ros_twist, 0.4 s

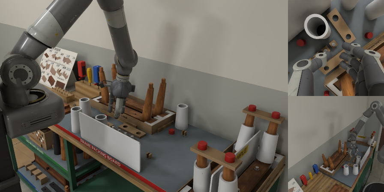R 483 71 925, -10 18 -98, 57 82 10, 25, tips 0 -25 175, 30 24 178, 0 23 178, -30 23 178. Base. Camera -206 -923 1515, 60 70 -39, 75 -66 0

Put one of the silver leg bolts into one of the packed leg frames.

twist: {linear: {x: -0.039, y: 0.018, z: -0.090}, angular: {x: -0.07, y: 0.02, z: -0.16}}
gripper: {position: 0.027}
thumb: {thumb_x: 0.000, thumb_y: 0.000, thumb_z: 0.000}
index: {index_x: 0.000, index_y: 0.000, index_z: -0.003}
middle: {middle_x: 0.000, middle_y: 0.000, middle_z: 0.000}
ring: {ring_x: 0.000, ring_y: 0.000, ring_z: 0.000}
cmd_vel: {linear: {x: 0.000, y: 0.000}, angular: {z: 0.000}}
